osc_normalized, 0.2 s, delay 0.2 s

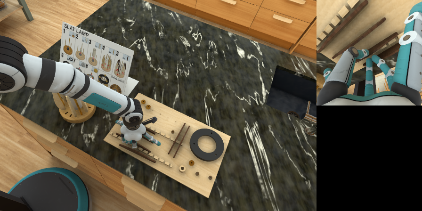R 575 -339 50, -1 -1 -100, -97 -23 1, 12, tips 0 -14 146, 111 -36 131, 9 12 146, -8 11 146, -113 -37 129. Base. Camera 306 -644 954, 45 32 -83, 66 -75 7

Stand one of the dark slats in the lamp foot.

[0.000, 0.000, -0.011, 0.000, 0.000, 0.000, 0.88, 0.000, 0.016, 0.000, -0.006, 0.000, 0.007, -0.013, -0.016, 0.000, 0.012, -0.016, 0.000, 0.000, 0.000, 0.000, 0.000, 0.000, 0.000]
